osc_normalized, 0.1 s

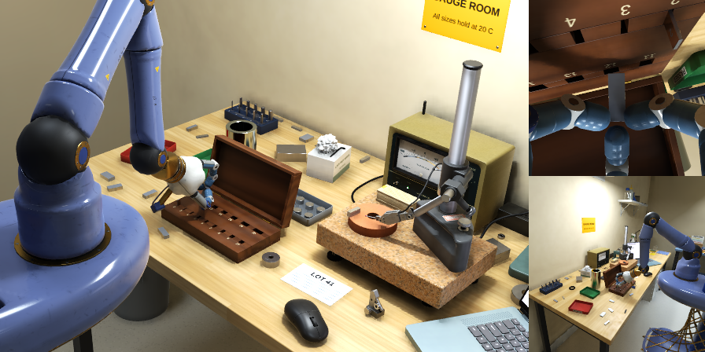R 516 144 67, 75 14 -64, 34 75 57, 9, tips 0 -14 133, 13 7 133, -7 4 130. Base. Camera -496 -993 942, 63 60 -48, 70 -71 3

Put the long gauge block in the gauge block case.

[0.009, 0.000, -0.006, 0.000, 0.000, 0.000, 1.00, 0.000, 0.000, 0.000, 0.000, 0.000, 0.000, 0.000, 0.000, 0.000, 0.000, 0.000, 0.000]
